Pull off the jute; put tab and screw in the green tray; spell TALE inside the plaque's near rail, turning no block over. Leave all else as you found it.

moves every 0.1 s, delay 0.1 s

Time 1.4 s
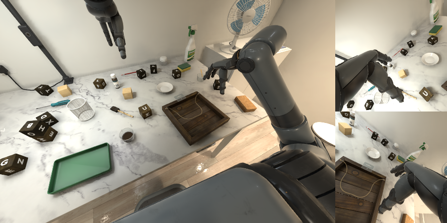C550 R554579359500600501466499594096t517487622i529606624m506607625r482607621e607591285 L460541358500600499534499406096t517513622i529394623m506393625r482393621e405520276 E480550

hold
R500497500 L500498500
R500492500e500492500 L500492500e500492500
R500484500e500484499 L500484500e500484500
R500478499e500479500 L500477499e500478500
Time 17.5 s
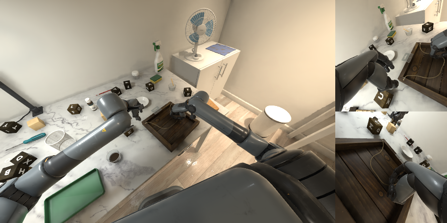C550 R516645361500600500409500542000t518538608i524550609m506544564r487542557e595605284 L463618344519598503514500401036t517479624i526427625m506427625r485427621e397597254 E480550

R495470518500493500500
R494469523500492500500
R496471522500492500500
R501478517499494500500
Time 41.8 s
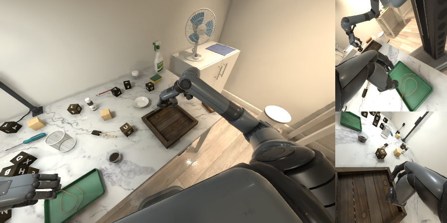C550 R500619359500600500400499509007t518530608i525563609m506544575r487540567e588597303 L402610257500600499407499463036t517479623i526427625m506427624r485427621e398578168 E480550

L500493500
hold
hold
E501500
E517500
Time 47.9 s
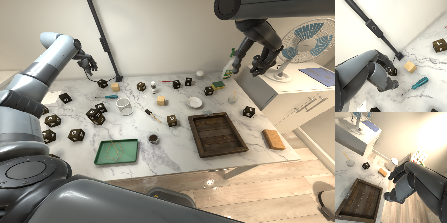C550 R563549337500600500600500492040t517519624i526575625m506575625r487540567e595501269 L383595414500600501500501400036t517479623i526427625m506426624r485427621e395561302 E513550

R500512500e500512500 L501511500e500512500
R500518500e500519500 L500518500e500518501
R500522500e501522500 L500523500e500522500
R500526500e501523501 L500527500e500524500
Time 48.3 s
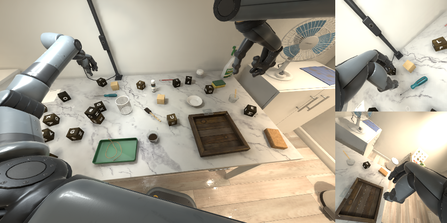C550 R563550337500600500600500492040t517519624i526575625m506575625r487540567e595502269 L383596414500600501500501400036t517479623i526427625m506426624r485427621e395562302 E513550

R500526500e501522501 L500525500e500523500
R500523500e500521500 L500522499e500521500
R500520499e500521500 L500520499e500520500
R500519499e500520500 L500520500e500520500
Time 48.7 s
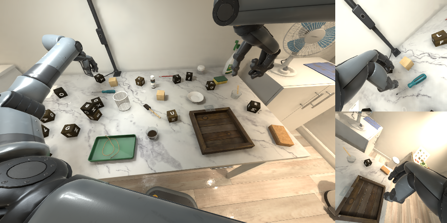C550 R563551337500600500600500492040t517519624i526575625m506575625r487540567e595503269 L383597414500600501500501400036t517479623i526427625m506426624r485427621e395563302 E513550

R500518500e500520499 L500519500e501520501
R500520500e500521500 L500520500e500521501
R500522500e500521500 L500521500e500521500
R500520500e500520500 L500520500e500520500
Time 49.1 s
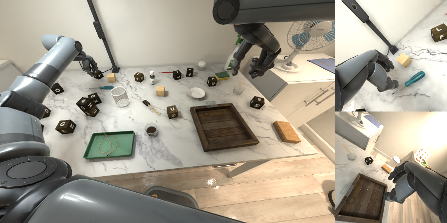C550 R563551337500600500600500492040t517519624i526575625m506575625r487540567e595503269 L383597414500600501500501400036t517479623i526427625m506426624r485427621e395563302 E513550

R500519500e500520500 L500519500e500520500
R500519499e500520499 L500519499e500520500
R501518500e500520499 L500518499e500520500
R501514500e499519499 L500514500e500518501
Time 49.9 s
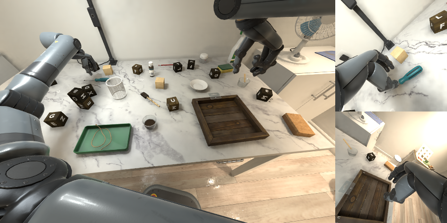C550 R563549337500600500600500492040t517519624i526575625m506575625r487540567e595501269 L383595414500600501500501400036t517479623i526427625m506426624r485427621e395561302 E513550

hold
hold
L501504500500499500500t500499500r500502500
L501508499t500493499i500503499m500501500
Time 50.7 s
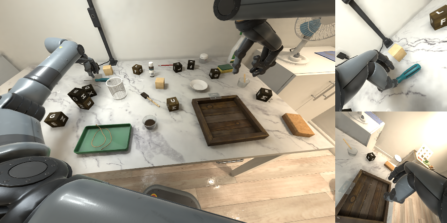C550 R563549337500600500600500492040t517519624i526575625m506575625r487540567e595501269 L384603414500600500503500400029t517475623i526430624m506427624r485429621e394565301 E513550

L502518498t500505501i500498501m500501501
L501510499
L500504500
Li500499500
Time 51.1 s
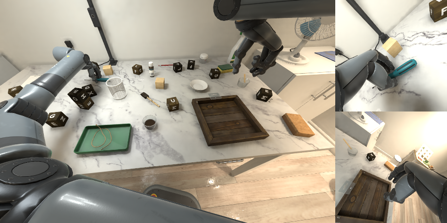C550 R563549337500600500600500492040t517519624i526575625m506575625r487540567e595501269 L384610413500600500504500400031t517477624i526430625m506429625r485429621e394567300 E513550

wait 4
L500503500t499501500i500499500
L500505500
L500500500i500498500
hold
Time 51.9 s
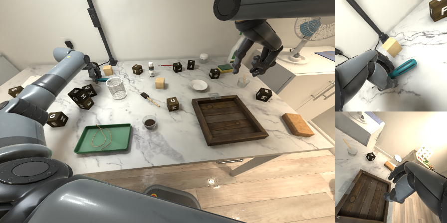C550 R563549337500600500600500492040t517519624i526575625m506575625r487540567e595501269 L384610413500600500504500400032t517477624i526429625m506429625r485429621e394567301 E513550

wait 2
Li500501500
Li500501500
hold
Lt501500500
Lt501497500i500502500m500503500r500503500
Lt500494500i500505500m500506500r501506500
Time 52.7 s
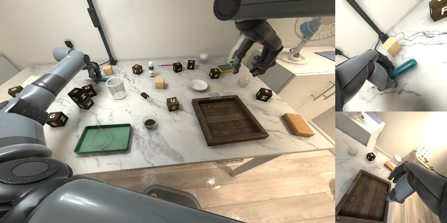C550 R563549337500600500600500492040t517519624i526575625m506575625r487540567e595501269 L384610413500600500504500400032t517478624i526429625m506430625r485429621e394567300 E513550

hold
Lt500495500i500505500m500506500r501506500
Lt500495500i500505500m500506500r501506500
L499500500t500495500i500505500m500506500r501506500
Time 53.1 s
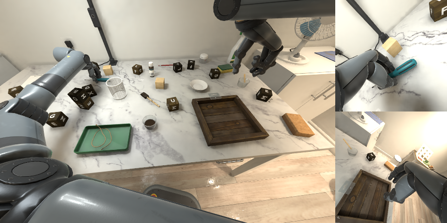C550 R563549337500600500600500492040t517519624i526575625m506575625r487540567e595501269 L384610413500600500504500400019t517472624i525436625m506437625r486437621e394567300 E513550

Lt500500499i500505500m500501500r501506500
L500500500t500500499i500505500m500500499r501506500
Lt500494499i500501500m500503499
Lt501486497i500503498m500505498
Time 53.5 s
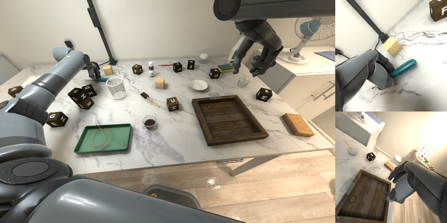C550 R563549337500600500600500492040t517519624i526575625m506575625r487540567e595501269 L384610413500600500504500400017t516473624i525440625m506438625r487444622e394567300 E513550

Lt502481495i500505497m500507498
Lt502482494i499508497r500502499
Lt501483495
Lm500507497
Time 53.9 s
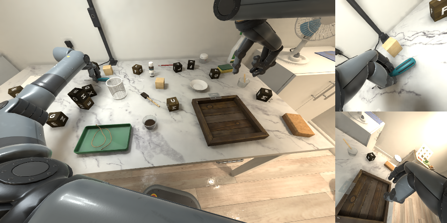C550 R563549337500600500600500492040t517519624i526575625m506575625r487540567e595501269 L384610413500600500504500400014t517469623i525439624m506438625r487445621e394567300 E513550

hold
hold
Lt501491498i500504499m500504499
Lt500499500i500501500m500501500r500501500
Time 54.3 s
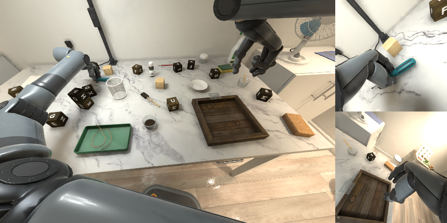C550 R563549337500600500600500492040t517519624i526575625m506575625r487540567e595501269 L384610413500600500504500400014t517469623i525440624m506439625r487445621e394567300 E513550

Lt500501500i500499500m500499500r500499500
Lt500501500i500498500m500498500r500498500
Lt500501500i500498500m500497500r500497500
Lt500502500i500497500m500497500r500496500
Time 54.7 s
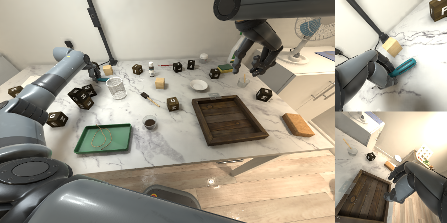C550 R563549337500600500600500492040t517519624i526575625m506575625r487540567e595501269 L384610413500600500504500400019t517472624i525437625m506436625r487443621e394567300 E513550

Lt500504500i500495500m500494500r499492500
Lt500503499m500496499r499491500
Lt500501499r499492500
hold
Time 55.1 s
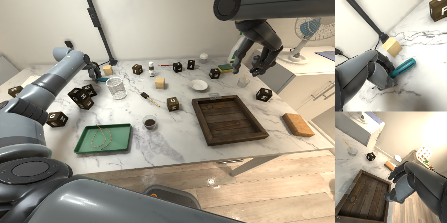C550 R563549337500600500600500492040t517519624i526575625m506575625r487540567e595501269 L384610413500600500504500400026t517475623i525433625m506432624r486433621e394567300 E513550

hold
L500499499
L500498499t500496501i500505500m500505500r501506500
hold
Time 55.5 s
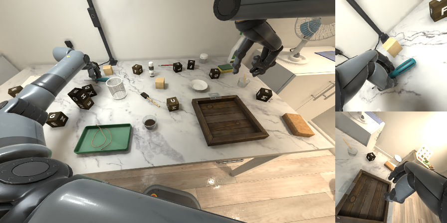C550 R563549337500600500600500492040t517519624i526575625m506575625r487540567e595501269 L384609413500600500504500400024t517474623i525433625m506433624r486433621e394567300 E513550

Lt500496500i500505500m500505500r501506500
Lt500495500i500505500m500505500r501506500
Lt500499500i500503500m500502500r501506500
L500500500t500494498i500502499r500503500
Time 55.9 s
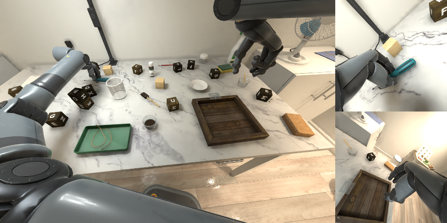C550 R563549337500600500600500492040t517519624i526575625m506575625r487540567e595501269 L384609413500600500504500400017t517472624i525438625m506437625r486441621e394566300 E513550

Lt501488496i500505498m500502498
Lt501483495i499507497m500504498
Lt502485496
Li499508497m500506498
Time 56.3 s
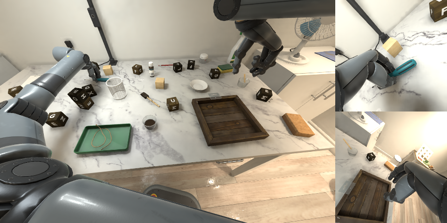C550 R563549337500600500600500492040t517519624i526575625m506575625r487540567e595501269 L384609413500600500504500400015t516469623i525438624m506436625r486442621e394567300 E513550

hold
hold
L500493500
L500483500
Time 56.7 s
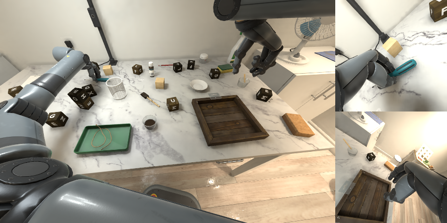C550 R563549337500600500600500492040t517519624i526575625m506575625r487540567e595501269 L384608413500600500504499400015t517469623i525439624m506436625r486442621e394566300 E513550

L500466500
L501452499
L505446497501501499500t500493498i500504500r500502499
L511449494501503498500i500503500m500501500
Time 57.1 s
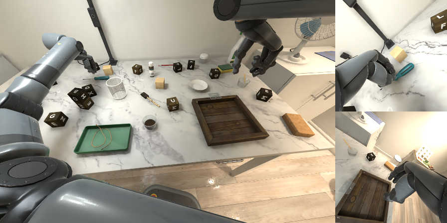C550 R563549337500600500600500492040t517519624i526575625m506575625r487540567e595501269 L385590413501600500503500400000t518457620i524445622m506442623r487443621e394560301 E513550

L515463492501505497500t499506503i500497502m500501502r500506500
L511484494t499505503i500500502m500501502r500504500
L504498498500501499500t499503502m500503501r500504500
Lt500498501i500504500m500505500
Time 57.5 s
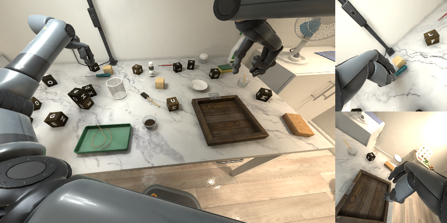C550 R563549337500600500600500492040t517519624i526575625m506575625r487540567e595501269 L389580411503600501499502400001t517462623i524444625m506443625r487448621e392557300 E513550

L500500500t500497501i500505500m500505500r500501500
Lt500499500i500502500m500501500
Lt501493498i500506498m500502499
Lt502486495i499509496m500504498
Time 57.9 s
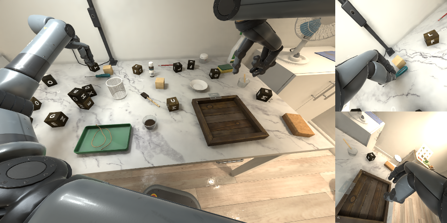C550 R563549337500600500600500492040t517519624i526575625m506575625r487540567e595501269 L389580411504600501499501400000t517459624i524448625m506447624r487449621e392557300 E513550

Lt502486495
Lt501495499i500504499m500501500
L500500500t501498499i500503499
L499503502t500502500i500499500m500497501r500496500
L497507506501499501500t500511500i501488501m500491500r499488501
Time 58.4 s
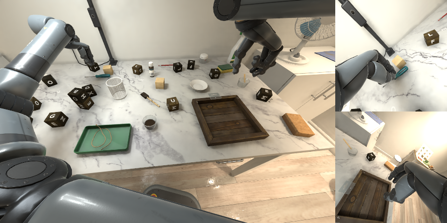C550 R563549337500600500600500492040t517519624i526575625m506575625r487540567e595501269 L389580411504600501499501400000t516458623i524448625m506448624r487449621e392557300 E513550

L492515513501497501500t500518500i502482500m500487500r499484501
L488523520502495501500t500517500i502483500m500484500r499490499
L485529524502494502500t500510500i501491499r499491499
L484530524502494502500
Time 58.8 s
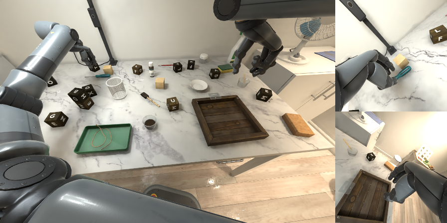C550 R563549337500600500600500492040t517519624i526575625m506575625r487540567e595501269 L386587416503600503503503400024t516474623i525432625m506435624r486434621e396559304 E513550

L488529519502496502500
L492529513502497502500
L496529507
L499527502
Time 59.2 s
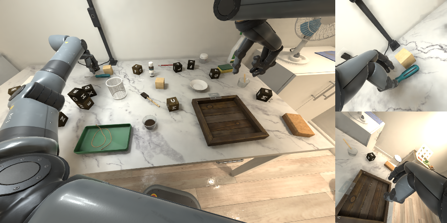C550 R563549337500600500600500492040t517519624i526575625m506575625r487540567e595501269 L381601425500600505510505401033t516478623i526429624m506429624r485429621e407563313 E513550

L499520500
L500511500
L500505500
hold
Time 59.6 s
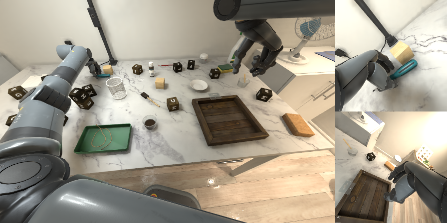C550 R563549337500600500600500492040t517519624i526575625m506575625r487540567e595501269 L381609425500600506510506401033t516478623i526429624m506429624r485429621e407565312 E513550

hold
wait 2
L500501500
L500503500
L500503500
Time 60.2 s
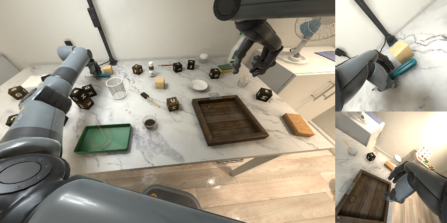C550 R563549337500600500600500492040t517519624i526575625m506575625r487540567e595501269 L380609425499600506510506401033t516478623i526429624m506429624r485429621e407565313 E513550

L500500500
hold
Lt501500500
hold
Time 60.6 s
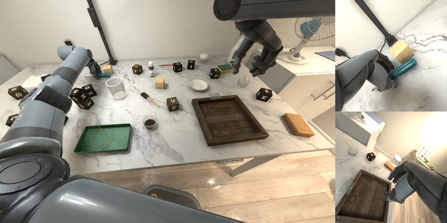C550 R563549337500600500600500492040t517519624i526575625m506575625r487540567e595501269 L380609425500600506510506401033t517478623i526429624m506429624r485429621e408565313 E513550

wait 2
L500499500
L500498500t500498500i500502500m500503500r500502500
Lt500495500i500504500m500505500r500504500
Li500504500m500505500r500504500
Lt500496500i500504500m500505500r500504500
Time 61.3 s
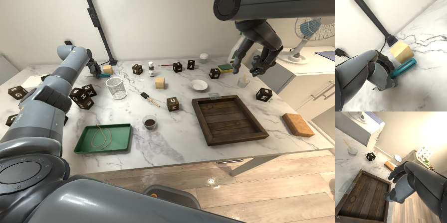C550 R563549337500600500600500492040t517519624i526575625m506575625r487540567e595501269 L380609425500600506510506401025t517474623i525432624m506434625r486432621e408565313 E513550

Lt500497500i500504500m500505500r500504500
Lt500497500i500504500m500505500r500504500
Lt500497500i500504500m500505500r500504500
Lt500501500i500504500m500499500r500504500
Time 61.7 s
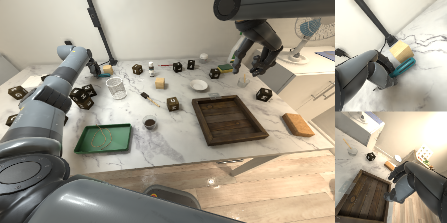C550 R563549337500600500600500492040t517519624i526575625m506575625r487540567e595501269 L380609425500600506510506401018t517472624i525437625m506438625r486437621e408565313 E513550

Li500505500m500499499r500504500
Lt500496499i500501500m500503499r501506500
Lt500489498i500503499m500505499
Lt501483496i500505498m500506499
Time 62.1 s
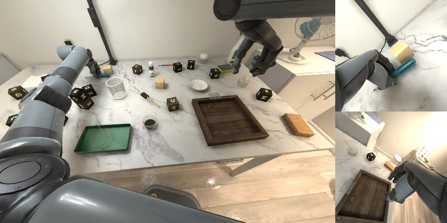C550 R563549337500600500600500492040t517519624i526575625m506575625r487540567e595501269 L380609425500600506510506401016t517471623i525438625m506439625r487443621e408565313 E513550

Lt502483495i499507497m500506498
Li499509497m500508497r500501500
Lt502485496
Lt501488497i499507498
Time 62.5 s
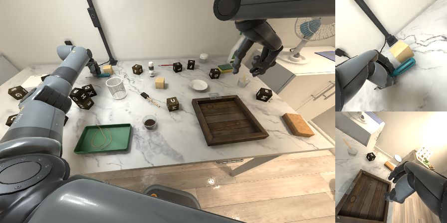C550 R563549337500600500600500492040t517519624i526575625m506575625r487540567e595501269 L380609425499600506510506401014t517469623i525439624m506439625r487445621e408565313 E513550

Lt501490497i500505498m500507497
Lt501494498i500503499m500504498
Lt500498500i500501500m500501500
Lt499500500i500499500m500499500r500499500
Lt500501500i500498500m500498500r500498500
Lt500501500i500498500m500498500r500497500
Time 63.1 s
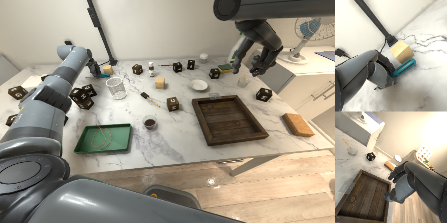C550 R563549337500600500600500492040t517519624i526575625m506575625r487540567e595501269 L380609425499600506510506401016t516471624i525438624m506438625r487445621e408565313 E513550

Lt500502500i500497500m500498500r500497500
Lt500505500i500495500m500494500r499494500
Lr499490500
Lt500502500m500497499
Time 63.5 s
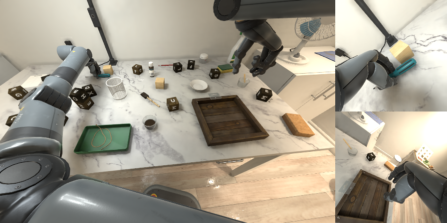C550 R563549337500600500600500492040t517519624i526575625m506575625r487540567e595501269 L380609425500600506510506401024t517474624i525434624m506433625r486439621e408565313 E513550

Lt500499500
Lr500498500
L500501499
L500502499
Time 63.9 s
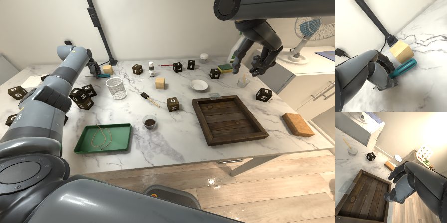C550 R563549337500600500600500492040t517519624i526575625m506575625r487540567e595501269 L380609425500600506510506401026t517475624i525433624m506432624r486432621e407565312 E513550

L500502500
hold
hold
hold
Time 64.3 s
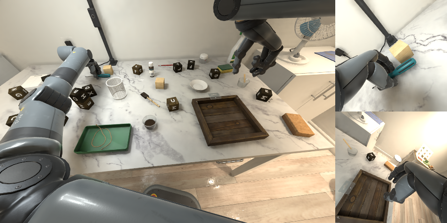C550 R563549337500600500600500492040t517519624i526575625m506575625r487540567e595501269 L380609425500600506510506401026t516474624i525433624m506432624r486432621e407565313 E513550

L500502500t500497500i500502500m500502500r500502500
Lt500495500i500504500m500504500r500504500
Lm500504500r500504500
Lt500495500i500504500m500505500r500505500
Lt500495500i500504500m500505500r500505500
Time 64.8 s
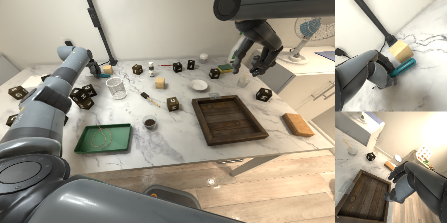C550 R563549337500600500600500492040t517519624i526575625m506575625r487540567e595501269 L380609425500600506510506401019t516471624i525436625m506436625r486436621e407565313 E513550

Lt501499500i500502500m500499500r500505500
Lt501493498i500502499m500501499
Lt502487496i500505498m500503498
Lt502483494i499507497m500505498
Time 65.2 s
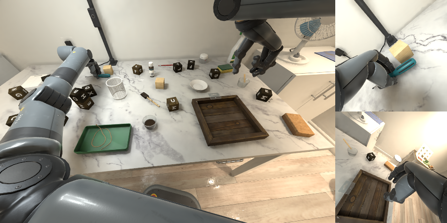C550 R563549337500600500600500492040t517519624i526575625m506575625r487540567e595501269 L380609425500600506510506401016t517469624i525437624m506436624r486441621e407565313 E513550

Lt502485495
Lt501486496i499508498m500506498r500501500
Lt501490497i499507498
Lt501489497i499508498m500507498
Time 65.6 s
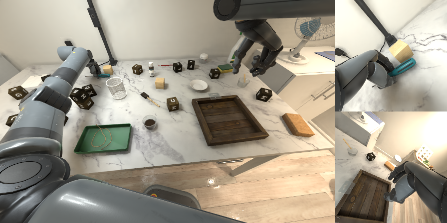C550 R563549337500600500600500492040t517519624i526575625m506575625r487540567e595501269 L380610425500600506510506401014t517467623i525438624m506436625r486442621e407565312 E513550

Lt501492498i500506498m500506498
Lt501491498
L500500500t501489497i499507498m500507498
L500498500t501487496i499508497m500507497
L500495500t501489497i500507498
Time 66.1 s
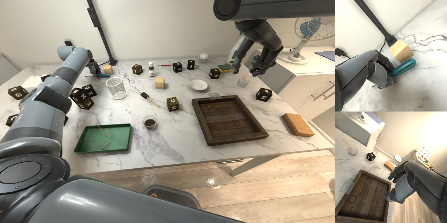C550 R563549337500600500600500492040t517519624i526575625m506575625r487540567e595501269 L381609425500600505510505401014t516467623i525438624m506436625r486442621e407565312 E513550

L500493500t501492498i500505499m500505498
L500493500
L500495500
L500497500
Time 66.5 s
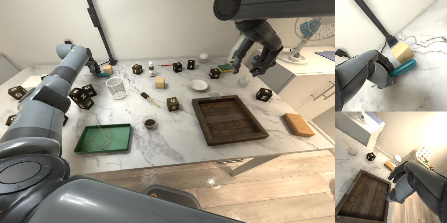C550 R563549337500600500600500492040t517519624i526575625m506575625r487540567e595501269 L380607425499600506510506401015t517468623i525438624m506436625r486442621e407565312 E513550

hold
hold
hold
L500496499
L500491498
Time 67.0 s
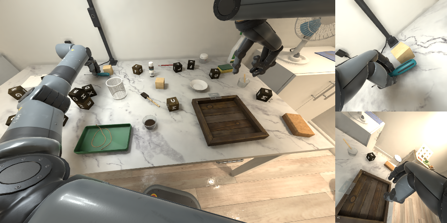C550 R563549337500600500600500492040t517519624i526575625m506575625r487540567e595501269 L380607425499600506510506401015t517468623i525438624m506436625r486442621e407564312 E513550

L500482495
L500475493
L500470492
L501470492
